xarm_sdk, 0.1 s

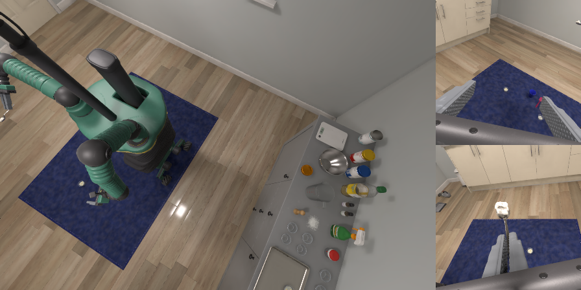R 280 -703 986, 76 29 -58, 31 -95 -6, 6. L 429 134 1022, 35 -77 -53, -91 -41 -1, 110. Base. Camera 155 720 2012, -28 -10 -95, -47 88 4
right.set_servo_cartesian([280.4, -703.3, 986.4, -174.1, -54.5, 13.4])
right.set_gripper_position(49)
left.set_servo_cartesian([429.0, 134.3, 1022.1, -178.9, -57.8, -67.0])
left.set_gripper_position(848)
base.move(0.0, 0.0, 0.0)

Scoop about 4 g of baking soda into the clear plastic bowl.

right.set_servo_cartesian([280.4, -704.2, 985.7, -174.0, -54.5, 13.4])
right.set_gripper_position(2)
left.set_servo_cartesian([429.0, 133.2, 1022.2, -178.8, -57.8, -67.0])
